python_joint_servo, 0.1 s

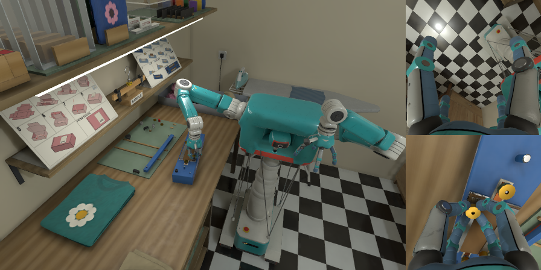R joints -30 105 29 133 -82 77 -32, 282 -423 910, 1 0 -100, -30 -95 0, 17, tips 0 -15 123, 15 0 123, 0 15 123, -15 0 123. L joints 106 47 -53 94 -66 115 -11, 399 132 1164, 1 0 -100, 0 -100 0, 126, tips 0 73 123, 73 0 123, 0 -73 123, -73 0 123. Torso joints 384. Base. Camera 1228 -87 1773, -78 -24 -58, -32 95 4
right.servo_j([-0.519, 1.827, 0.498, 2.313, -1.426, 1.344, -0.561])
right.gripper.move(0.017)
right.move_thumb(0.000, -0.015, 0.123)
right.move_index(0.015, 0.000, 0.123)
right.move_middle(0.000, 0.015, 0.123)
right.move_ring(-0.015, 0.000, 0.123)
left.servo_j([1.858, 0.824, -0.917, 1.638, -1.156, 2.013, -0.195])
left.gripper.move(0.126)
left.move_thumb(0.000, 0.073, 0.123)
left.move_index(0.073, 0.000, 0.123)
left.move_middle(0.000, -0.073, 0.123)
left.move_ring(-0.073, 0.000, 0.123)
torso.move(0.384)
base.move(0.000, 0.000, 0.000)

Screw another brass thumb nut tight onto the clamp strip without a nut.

right.servo_j([-0.510, 1.838, 0.488, 2.309, -1.419, 1.341, -0.080])
right.gripper.move(0.001)
right.move_thumb(0.000, -0.003, 0.117)
right.move_index(-0.004, 0.000, 0.113)
right.move_middle(0.000, -0.003, 0.113)
right.move_ring(0.001, 0.000, 0.114)
base.move(0.000, 0.000, 0.001)
